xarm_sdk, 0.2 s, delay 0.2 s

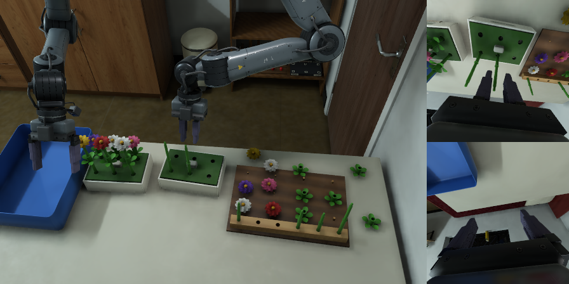R 450 -219 1042, 57 0 -82, 0 100 0, 94. L 255 92 962, 34 -4 -94, 10 99 0, 27. Base. Camera 964 294 1787, -64 -12 -76, -12 99 -5
right.set_servo_cartesian([450.0, -219.3, 1041.5, -179.8, 34.9, -179.7])
right.set_gripper_position(850)
left.set_servo_cartesian([255.0, 92.3, 961.6, -179.8, 20.1, 174.3])
left.set_gripper_position(247)
base.move(0.0, 0.0, 0.0)

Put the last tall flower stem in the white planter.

right.set_servo_cartesian([449.9, -219.4, 1041.5, -179.7, 34.9, -179.7])
left.set_servo_cartesian([262.8, 134.5, 987.0, -179.6, 20.1, 180.4])
left.set_gripper_position(274)
